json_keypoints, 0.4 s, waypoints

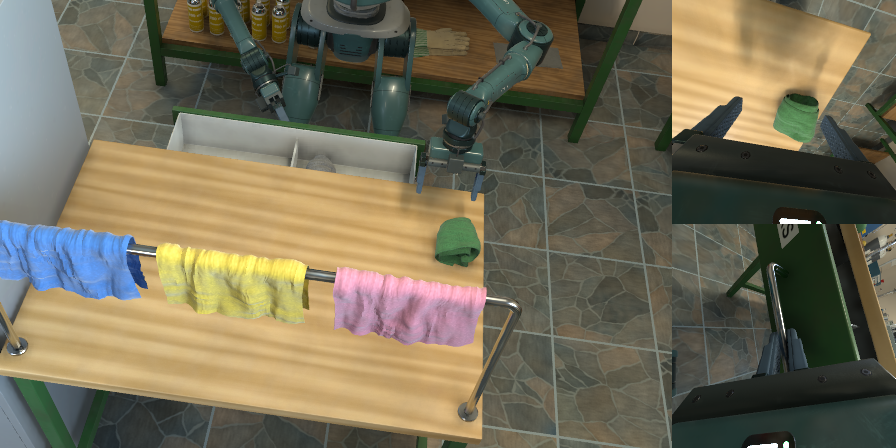R 284 -131 696, 68 57 -46, 56 0 83, 12. L 611 264 908, 23 0 -97, 0 100 0, 110. Base. Camera 1755 58 2210, -61 -2 -79, -11 99 7
{"right": {"points": [202.2, -199.7, 751.0, 274.9, -131.0, 682.8, 292.6, -131.0, 709.1]}, "left": {"points": [583.5, 264.1, 1024.5, 611.4, 329.0, 907.7, 610.8, 199.0, 907.7]}, "base": [0.0, 0.0, 0.000]}

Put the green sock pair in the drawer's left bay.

{"right": {"points": [198.7, -200.8, 749.9, 273.6, -132.1, 685.3, 285.1, -132.0, 701.9]}, "left": {"points": [620.7, 297.8, 1017.4, 653.9, 363.3, 902.3, 653.2, 233.3, 901.6]}, "base": [0.2, -0.1, 0.000]}
